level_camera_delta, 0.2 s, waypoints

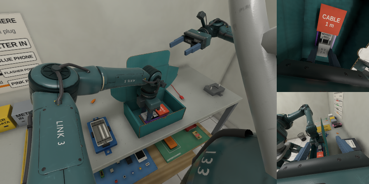R 184 211 579, -84 30 -46, -48 0 88, 84. L 54 465 422, 0 100 1, 47 1 -88, 35. Base. Camera 499, 2 62 78, 100 -4 0

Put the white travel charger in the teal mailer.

R494503498500500500486 L500499500500501501515 B500500500
